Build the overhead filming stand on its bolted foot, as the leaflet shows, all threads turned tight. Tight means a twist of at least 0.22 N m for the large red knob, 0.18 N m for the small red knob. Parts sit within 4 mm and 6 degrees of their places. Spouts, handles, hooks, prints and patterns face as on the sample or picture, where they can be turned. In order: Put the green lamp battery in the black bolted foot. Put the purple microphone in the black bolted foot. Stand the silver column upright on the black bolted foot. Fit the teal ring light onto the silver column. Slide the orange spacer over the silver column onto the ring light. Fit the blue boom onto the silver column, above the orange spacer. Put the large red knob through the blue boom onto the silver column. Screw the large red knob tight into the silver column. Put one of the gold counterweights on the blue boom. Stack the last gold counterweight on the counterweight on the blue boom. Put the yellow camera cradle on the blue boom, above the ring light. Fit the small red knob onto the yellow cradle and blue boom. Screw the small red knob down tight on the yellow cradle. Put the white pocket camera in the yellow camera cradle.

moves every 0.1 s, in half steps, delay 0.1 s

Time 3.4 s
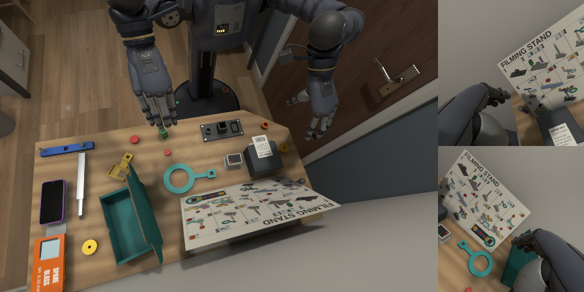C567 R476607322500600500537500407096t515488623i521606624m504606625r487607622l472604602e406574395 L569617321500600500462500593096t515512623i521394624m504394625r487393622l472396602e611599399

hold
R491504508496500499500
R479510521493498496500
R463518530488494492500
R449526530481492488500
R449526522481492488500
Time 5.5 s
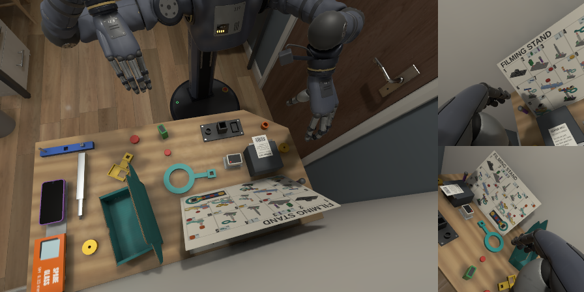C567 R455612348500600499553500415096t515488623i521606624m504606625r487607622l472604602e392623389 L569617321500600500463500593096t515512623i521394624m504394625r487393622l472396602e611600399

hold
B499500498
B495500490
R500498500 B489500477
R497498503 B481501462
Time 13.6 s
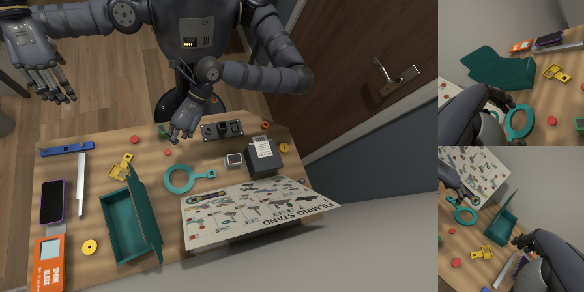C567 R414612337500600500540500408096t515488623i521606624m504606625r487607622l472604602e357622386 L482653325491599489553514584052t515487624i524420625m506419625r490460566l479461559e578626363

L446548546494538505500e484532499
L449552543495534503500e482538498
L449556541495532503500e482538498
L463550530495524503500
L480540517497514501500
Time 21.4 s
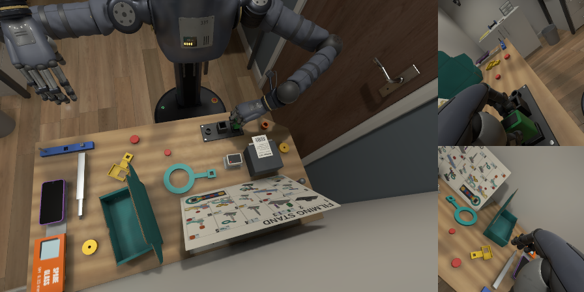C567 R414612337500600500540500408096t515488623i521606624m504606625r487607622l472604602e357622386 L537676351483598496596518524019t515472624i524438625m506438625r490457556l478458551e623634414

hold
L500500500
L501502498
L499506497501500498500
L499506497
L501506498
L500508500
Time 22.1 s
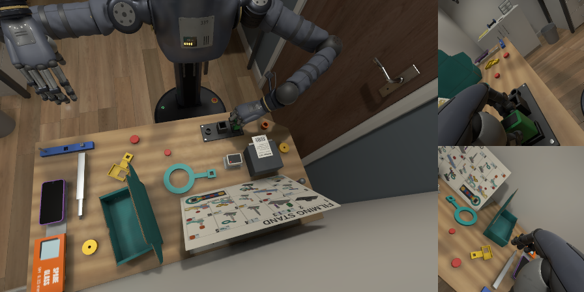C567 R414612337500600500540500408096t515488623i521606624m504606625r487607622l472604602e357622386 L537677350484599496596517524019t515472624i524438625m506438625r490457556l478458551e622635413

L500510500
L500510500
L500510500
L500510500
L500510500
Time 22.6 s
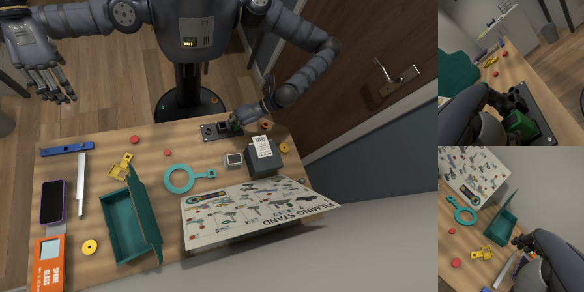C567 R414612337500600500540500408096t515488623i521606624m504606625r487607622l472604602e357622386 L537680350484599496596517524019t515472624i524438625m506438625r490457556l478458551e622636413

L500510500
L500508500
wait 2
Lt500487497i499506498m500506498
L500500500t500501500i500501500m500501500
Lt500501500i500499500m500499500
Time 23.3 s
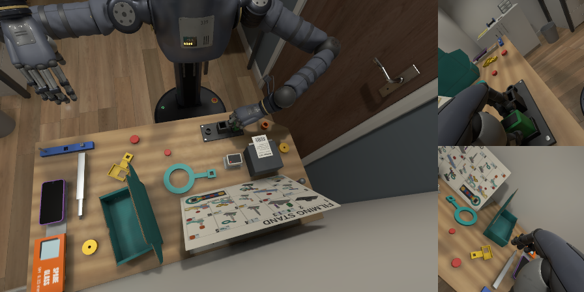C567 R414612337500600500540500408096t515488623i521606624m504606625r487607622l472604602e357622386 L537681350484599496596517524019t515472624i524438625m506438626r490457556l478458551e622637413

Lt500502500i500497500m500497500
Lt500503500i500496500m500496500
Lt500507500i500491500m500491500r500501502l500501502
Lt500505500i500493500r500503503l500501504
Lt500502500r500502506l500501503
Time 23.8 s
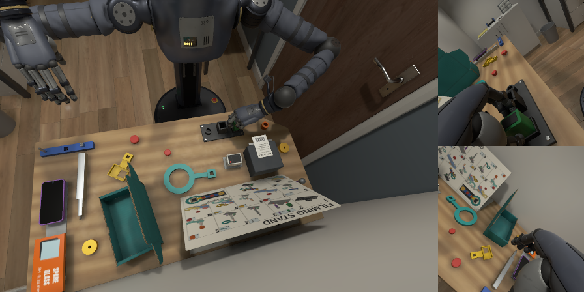C567 R414612337500600500540500408096t515488623i521606624m504606625r487607622l472604602e357622386 L537681350484599496596517524033t515479624i524430626m506430626r490458557l478459553e622637413

Lr500501504l501502503
L500494500t500505500i500494500m500494500l501502503
L500482500t500508500i500491500m500492500r500500502l501501503
L504466501502498501500r500500502e503480499
L510450501502494501500r500500502l500500502
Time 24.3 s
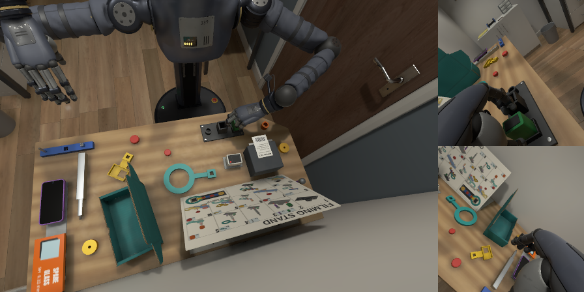C567 R414612337500600500540500408096t515488623i521606624m504606625r487607622l472604602e357622386 L537679350484599496596517524049t515485624i524421626m506421626r490460563l479461558e622636413

L527444502504488501500r500500502
L553448504506480502500r500500502
L574456498508474502500
L585466489508470502500
L585474476510466501500
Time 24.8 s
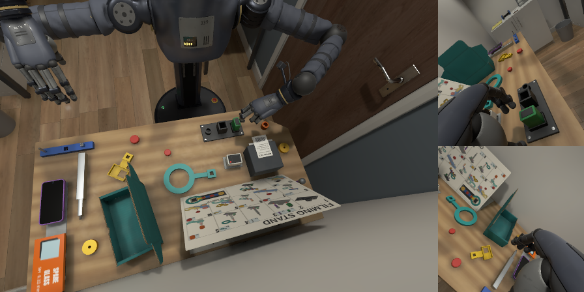C567 R414612337500600500540500408096t515488623i521606624m504606625r487607622l472604602e357622386 L550666350483598498590517541053t515487624i524419626m506420626r490460566l478461559e625629422

L582482467510464501500
L575486463510464501500
L573488462510464501500
L569490461510466503500
L566492458510466503500e500490494
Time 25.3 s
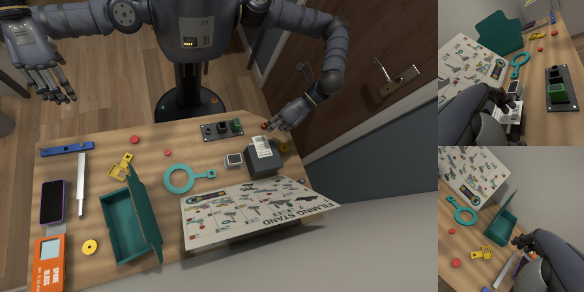C567 R414612337500600500540500408096t515488623i521606624m504606625r487607622l472604602e357622386 L572661341481598502571513570053t515487624i524419625m506420626r490460566l478461559e627627429

L564494457510464503500
L562494455508464502500
L563494453508466502500
L564496451510466503500
L563498446509464505500
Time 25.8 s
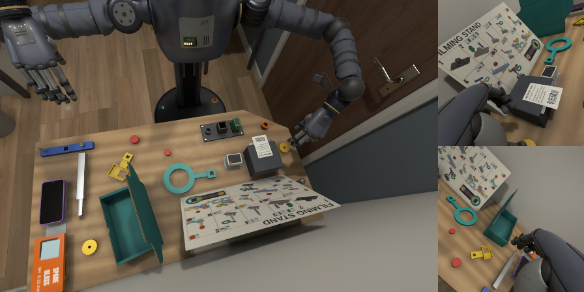C567 R414612337500600500540500408096t515488623i521606624m504606625r487607622l472604602e357622386 L589659329476597503544508590053t515487624i524419626m506420626r490460566l478461559e626625426

L562498442506464506500
L558498434505464506500
L553502424505466506500e486494445
L538508420505468506500
L516512417503470505500
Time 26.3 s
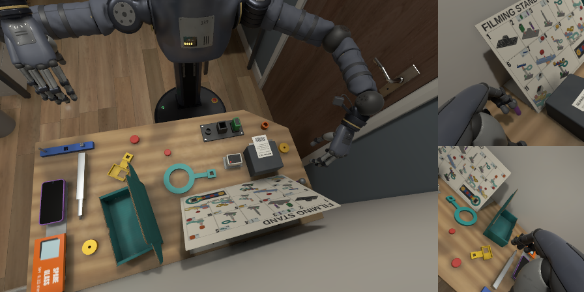C567 R414612337499600500540500408096t515488623i521606624m504606625r487607622l472604602e357622386 L605659310469595501512503599053t515487624i524419625m506420626r490460566l478461559e624625414

L490520419501474504500
L469526425499478504500
L464532441499484502500
L473530464
L486528485498498499500
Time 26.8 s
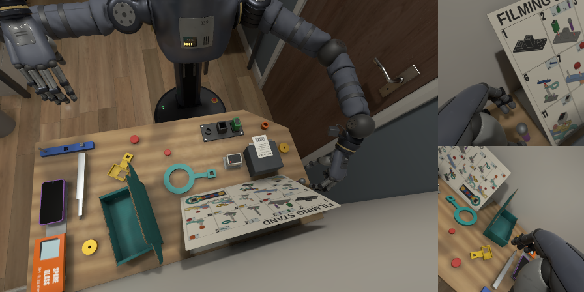C567 R414612337500600500540500408096t515488623i521606624m504606625r487607622l472604602e357622386 L600666291466594496492501600053t515487624i524419625m506420626r490460566l478461559e617627398

L495526496
L498522499
L500512500
hold
hold
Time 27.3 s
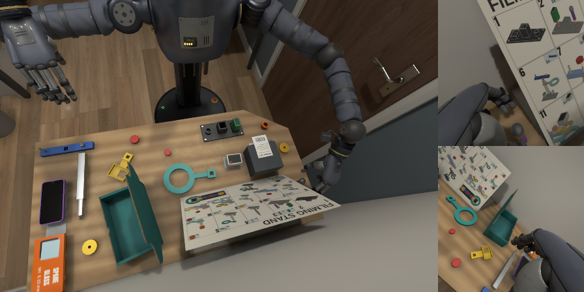C567 R414612337500600500540500408096t515488623i521606624m504606625r487607622l472604602e357622386 L599671290466594495491502600053t515487624i524419625m506420626r490460566l478461559e616629397

hold
L501516503t500495500i500505500m500506500
L501530503e501508504
L501534503t500495500i500505500m500506500e501506504
L502526501t500496500i500505500m500506500
L500516500t500496500i500506500m500506500
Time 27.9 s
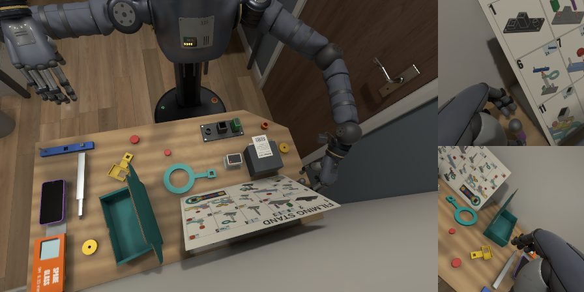C567 R414612337500600500540500408096t515488623i521606624m504606625r487607622l472604602e357622386 L599676291466594495491503600043t515483624i524424626m506426626r490460566l478461559e616631397

Lt500496500i500506500m500506500
Lt500496500i500506500m500506500
Lt500495500i500506500m500506500
Lt500495500i500506500m500506500
Lt500495500i500506500m500506500
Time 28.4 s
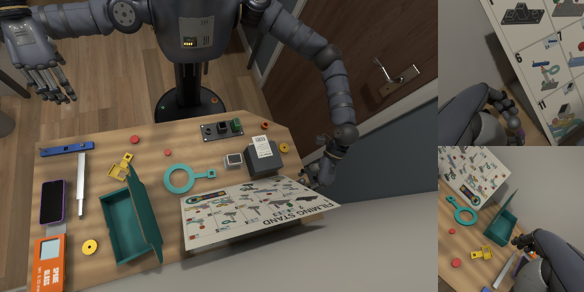C567 R414612337500600500540500408096t515488623i521606624m504606625r487607622l472604602e357622386 L599678291466594495491503600028t515477625i524433626m506435626r490460566l478461559e615631397

Lt500495500i500506500m500506500
Lt500495500i500506500
Lt499500500i500506500m500501499
Lt500493498i499503499m500505498
Lt501482495i498506497m500509496r500499498l501499498
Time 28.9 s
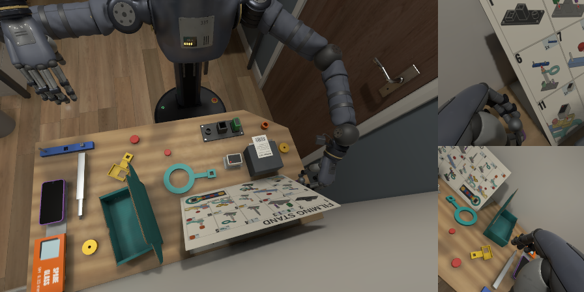C567 R414612337500600500540500408096t515488623i521606624m504606625r487607622l472604602e357622386 L599678291466594495491503600018t515474625i524441626m506440626r490460566l478461559e615631397

Lt502478493i498507496m500510495r500500497
Li498508497r500500497l501499497
Lt502481494r500500497
Li498509497m499511495r500500497l500500498
Lt501481494r500500497l500500498
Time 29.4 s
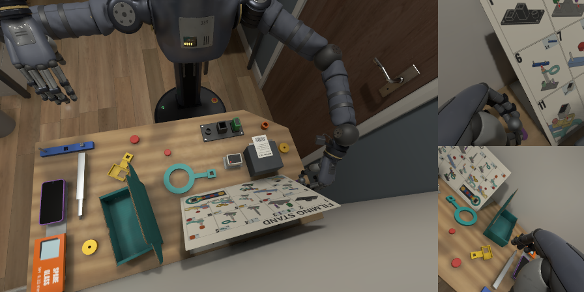C567 R414612337500600500540500408096t515488623i521606624m504606625r487607622l472604602e357622386 L599678291466594495491503600015t516471624i524441626m506441626r490460562l479460556e615631397

L500496500
L500480500i499510496r500499497l500499498
L499460502
L500436508500498500500r500499498l500499498
L498420518499494502500
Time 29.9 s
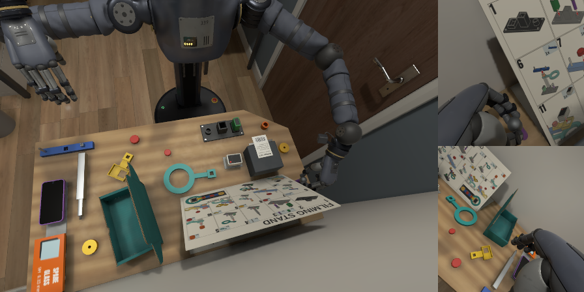C567 R414612337500600500540500408096t515488623i521606624m504606625r487607622l472604602e357622386 L599674291466594495491503600015t516471624i524441625m506441626r490459558l479459553e616630397

L493422542501492504500r499499498l500499498
L488434565503492505500
L482444583503490505500t501479493i497510497r499499499e534472573
L471452592503490505500t502477492i497511496m500512494r500499500e530476585
L455458591501492503500t502474491i497512496m500513494e522482576
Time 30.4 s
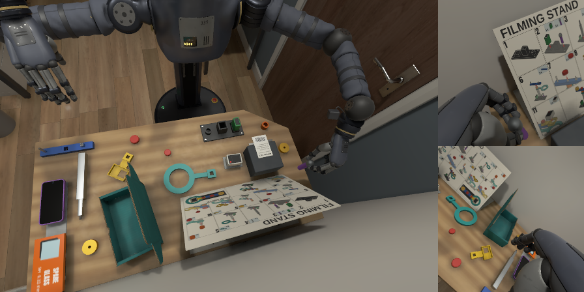C567 R414612337500600500540500408096t515488623i521606624m504606625r487607622l472604602e357622386 L596655304464593493484501599015t516471624i524441625m506441626r490458556l478458551e622622410

L440464584501496503500i497513495
L422472570504498501500
L408480553
L398488537503504499500
L393494527501506496500
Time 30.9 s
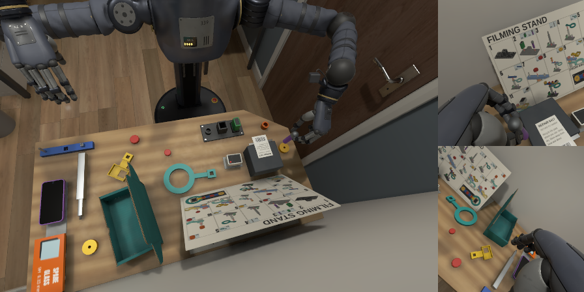C567 R414612337499600500540500408096t515488623i521606624m504606625r487607622l472604602e357622386 L579646325463593492479500598015t516471624i523441625m507441626r490457556l478458551e626619424

L390500522501508496500e489486455
L391508520501508496500
L391516520500510494500
L392522523500510494500
L395528526500508494500
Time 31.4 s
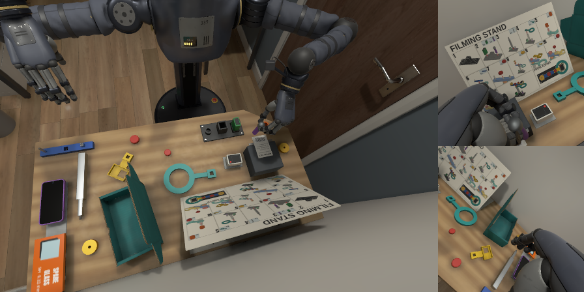C567 R414612337500600500540500408096t515488623i521606624m504606625r487607622l472604602e357622386 L549647331467594495486501599015t516471624i523441625m507441626r490457556l478458551e622616411

L399534527499508496500e461498425
L402542530499506496500e455502423
L406546531499504496500e447508421
L413548531499504497500e446514426
L426548529
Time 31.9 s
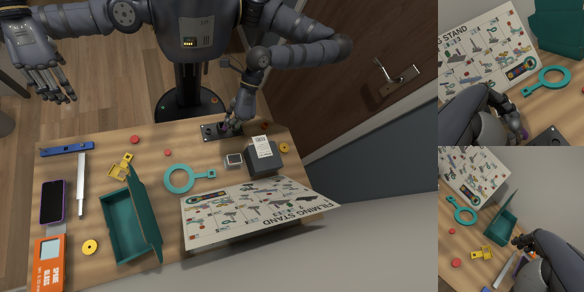C567 R414612337499600500540500408096t515488623i521606624m504606625r487607622l472604602e357622386 L522657339472596496492502600015t516471624i523441625m507441626r490457556l478458551e611617390

L450542520501500498500
L471534512
L488528505500500500500
L497524503
L500514500
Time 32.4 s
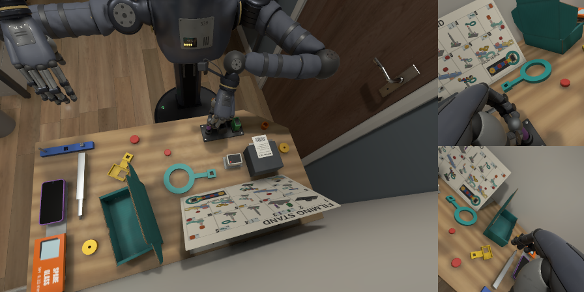C567 R414612337500600500540500408096t515488623i521606624m504606625r487607622l472604602e357621387 L510668344473596496493502600015t516471624i523441625m507441626r490457556l478458551e602622379

L500504500
hold
hold
L501502498
L499504496499500497500
L499508496499500496500
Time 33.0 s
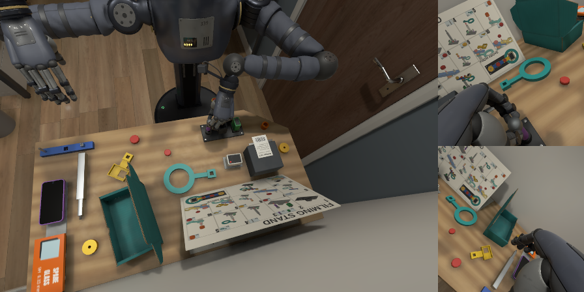C567 R414612337500600500540500408096t515488623i521606624m504606625r487607622l472604602e357621387 L510670344473596496493502600015t516471624i523441625m507441626r490457556l478458551e602624379

L501510498
L500510500
L500510500
L500510500
L500510500
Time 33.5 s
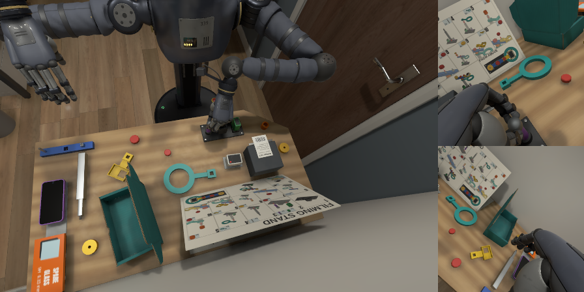C567 R414612337500600500540500408096t515488623i521606624m504606625r487607622l472604602e357622387 L510673343475597496493503600015t516471624i523441625m507441626r490457556l478458551e601625378

L500510500
L500510500
L500510500
L500510500
L500508500
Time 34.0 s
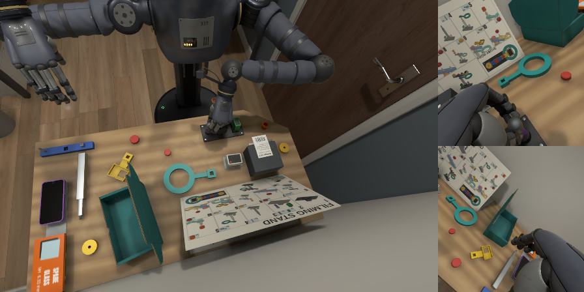C567 R414612337500600500540500408096t515488623i521606624m504606625r487607622l472604602e357622387 L509676343474597496493503600015t516471624i523441625m507441626r490457556l478458551e601627378

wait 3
Lt501487496i499506498m499507497
L502500501t500499500i500500501m500501500
Lt500501500i500498500m500499500
Lt500502500i500498500m500497500
Lt500503499i500497499m500496499
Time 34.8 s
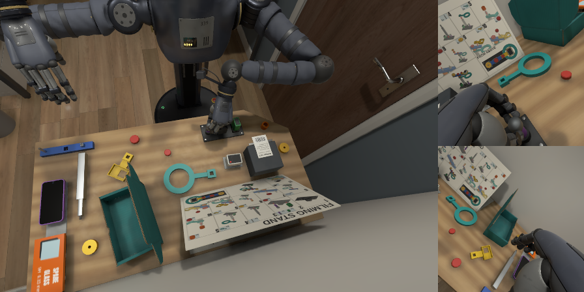C567 R414612337500600500540500408096t515488623i521606624m504606625r487607622l472604602e357622387 L510676343474597496493503600018t516473625i524439626m506440626r490457556l478458551e601628378

Lt500507499i500491499m500489499r500501502l500501501
Lt499507500i500490500m500489500r500501504l501503503
Lt499503500l501502505
Lr500501506
Lt500499500l500500502
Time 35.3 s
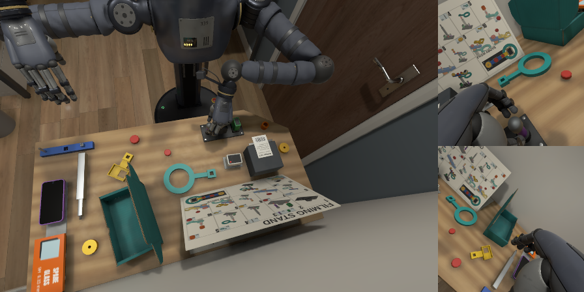C567 R414612337500600500540500408096t515488623i521606624m504606625r487607622l472604602e357621387 L510676343475597496493503600037t515480624i524429626m506428625r490458560l479461554e601628378

Ri501500500r500492501l500499501 Lr500501505l500500502
Ri502500500m501500500r500462496l502480507 Lr500500502
Ri502500500m502500500r502438471l505448498 Lr500500502l500500502
Rm502500500r502448450l507438471
Rr503476452l505461452 Ll500500502
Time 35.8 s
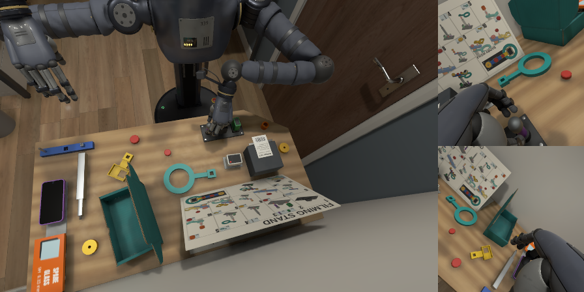C567 R414612337500600500540500408096t515488623i523605624m505606625r487564615l474578609e357621387 L510676343475597496493503600036t515479624i524428626m506427626r490459565l478461557e601628378

Rl502488465
Rl500501484 Ll501500501
hold
R499508491500498500500t500508501i500489501m500492500r500500499l500501497 L500492500
R496526474502492501500t500512501i500485501m500488500 L500478500
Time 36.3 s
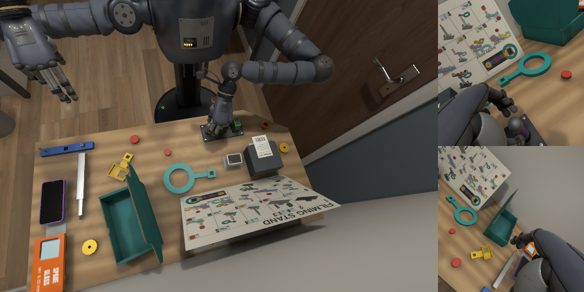C567 R414612337500600500540500408096t515488623i523606624m506606625r490540567l478539561e357621387 L510676343475597496493503600036t515479624i524428626m506427626r490460566l479461559e601628378

R494544452506484502500t500513501i501487500m500488500 L506462500503502499500e505470504
R494556431508474502500t500512500i501489500m500488500 L520448502e518456516
R494560427506466500500t500513500i500488500m500488500e506516489 L541440504505506497500
R492560432504464499500t500512500i500488500m500488500 L563434507510510495500
R489556442503464499500t500511500i500495500m500488500 L574428511513510493500
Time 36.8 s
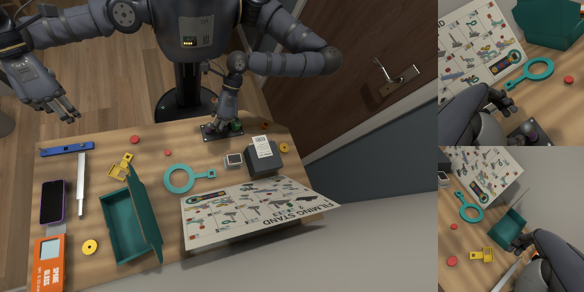C567 R412624323499600505557505418064t515507624i524584625m506587625r490540566l478539560e359628382 L514665343476597498495501600036t515479624i524428626m506427626r490460566l479461559e605619382

R485552449503462497500t500503500i500496500m500495500 L575426515511510493500
R481556454504462495500t500503500m500496500 L574430519507512492500
R480556458504462495500t500499500i500499500m500499500 L573430523504512489500
R478554462503462497500t500506499i500497499m500496499r500500499l501500499 L570430530499510489500
R478550462505462497500t500502500i500499500m500499500r499500500 L568430538497508491500e529476576
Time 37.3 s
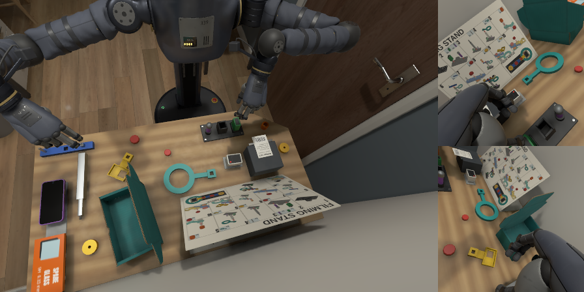C567 R408640310500600509582506443046t515516624i524576625m506577625r490540566l478539560e362636376 L535646348484598507505493600036t515479624i524428626m506427626r490460566l479461559e618610401

R481548460506462500500t500505500i500497500m500497500e531516453 L568432542495506490500
R483546455506464500500t500499500i500501500m500501500r500500501e533502449 L568434542493504489500
R483546448506464502500t500499500i500501500e536490444 L573438542493504489500
R486546445505462504500e544484438 L578442537492502491500
R486548443506462508500e551476436 L582448532496502492500
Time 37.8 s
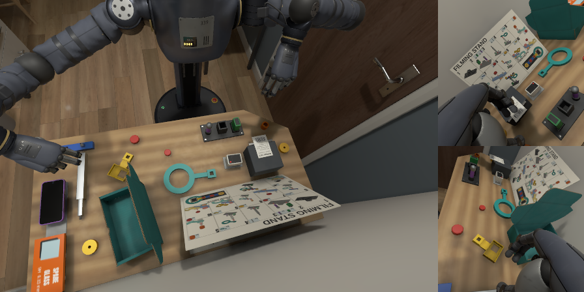C567 R402653298497599515597507475041t515519624i524575625m506575625r490540566l479539559e371639362 L554627359493600502510499599036t515479624i524428626m506427626r490460566l479461559e625607423

R489554442505464512500e556470434 L581452528498502493500
R488560450504472514500e550472447 L574458523500500494500
R487564467502482513500 L565466518
R490568486499490510500 L552472514501500496500
R494570505498494508500 L541478511
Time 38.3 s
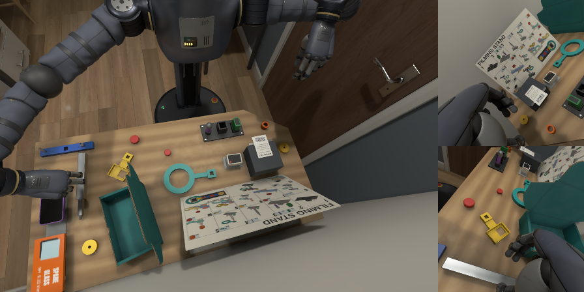C567 R398668285483597517599516504042t515518624i524575625m506576625r490540566l479539559e385633347 L575615366498600499511501599036t515479624i524428626m506427626r490460566l479461559e627610439

R496562513498496506500 L525486506
R496546513 L511494504
R498526508499500502500
R499510502
hold
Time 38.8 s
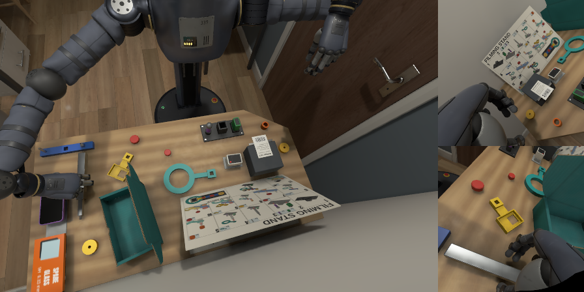C567 R397682286478596516598521507042t515518624i524575625m506576625r490540566l479539559e383639350 L581612368500600500511500599036t515479624i524428626m506427626r490460566l479461559e627611441

hold
R499502502
R499506504
R499510504
R499512504
R499510502
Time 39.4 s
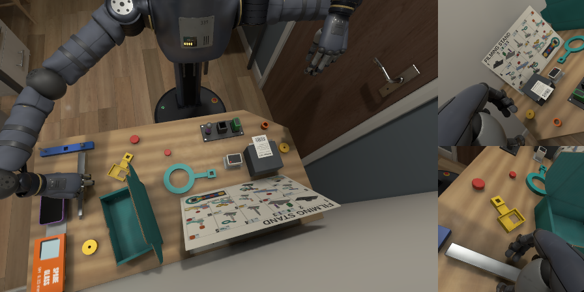C567 R397684287478596516597521507042t515518624i524575625m506576625r490540566l479539559e383640351 L581612368500600500511500599036t515479624i524428626m506427626r490460566l479461559e627611441

R501510503
R501510504
R499510504
R499510504
R499512502
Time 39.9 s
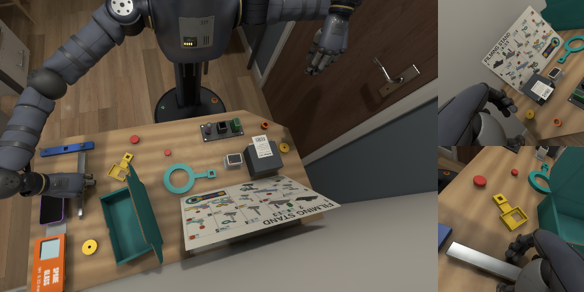C567 R397687288478596516597521507042t515518624i524575625m506576625r490540566l479539559e382641352 L581612368500600500511500599036t515479624i524428626m506427626r490460566l479461559e627611441

R499512502
R499510504
R499510504
R499506502501502498500
hold
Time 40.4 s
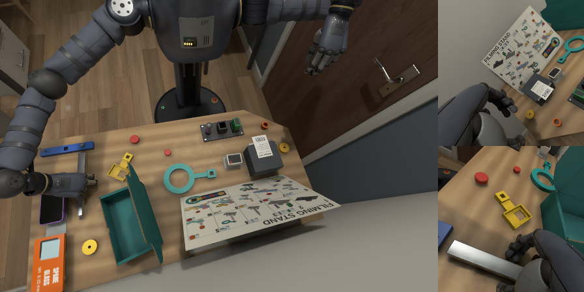C567 R397690289478596516598521507042t515518624i524575625m506575625r490540566l479539559e381642353 L581612368500600500511500599036t515479624i524428626m506427626r490460566l479461559e627611441

R500502500500500500500
Rm500500501
Rt500502500i500498500m500499501
Rt500505500i500496500m500496501
Ri500496500
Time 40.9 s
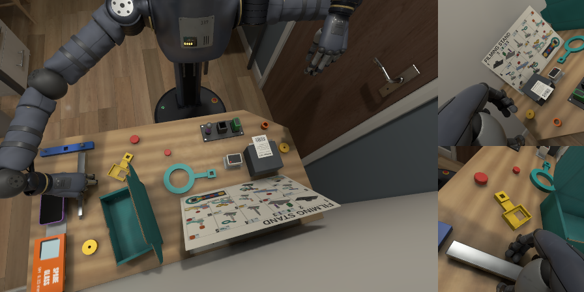C567 R397690289479596516598520507041t515519624i524575625m506574625r490540566l479539559e381642353 L581612368500600500511500599036t515479624i524428626m506427626r490460566l479461559e627611441

Rt500504500i500496500m500495500
Rt500504500i500496500m500495500
Ri500496500m500495500
Rt500504500i500496500m500495500
Rt500504500i500496500m500495500
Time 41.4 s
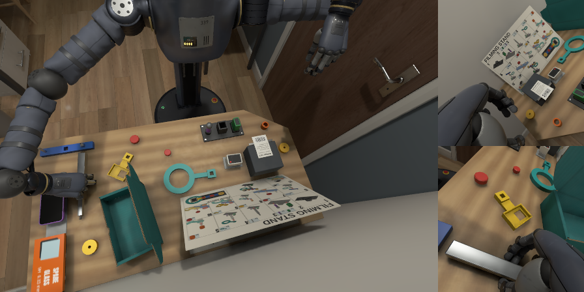C567 R397690289479596516598520507027t515525624i524568625m506567625r490540566l479539559e381642353 L581612368500600500511500599036t515479624i524428626m506427626r490460566l479461559e627611441

Rt500499500i500496500m501500500
Ri500496500m500501500
Ri500495500
Ri500495500
Rt500504499i500499499m500498499
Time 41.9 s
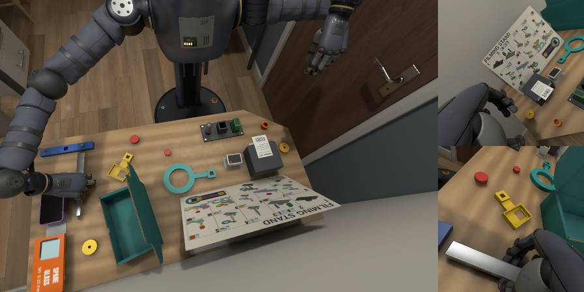C567 R397690289479596516598520507024t515525624i524562625m506566625r490540566l479539559e381642353 L581612368500600500511500599036t515479624i524428626m506427626r490460566l479461559e627611441

Rt501517496i499495498m500493497r500501498l500500499
Rt502528491i498490496m500488495r500500497l500500497
Rt503530489i497485495m499486494r500500497
Ri497485494r500500497l501500497
Ri498484494m499486494r500500497
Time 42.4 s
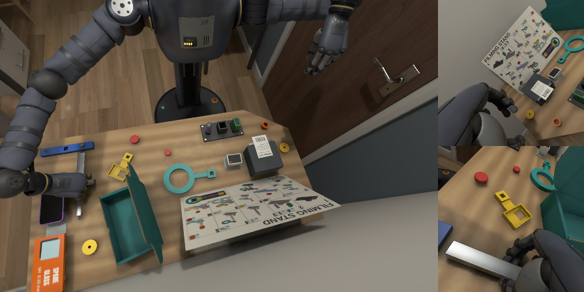C567 R397690289479596516598520507019t515529624i524561625m506564624r490540564l479539557e381642353 L581612368500600500511500599036t515479624i524428626m506427626r490460566l479461559e627611441

Ri498484494r500500497l501501498
Rr500500497l500500498
hold
Rr500501497l500500498
R501486496
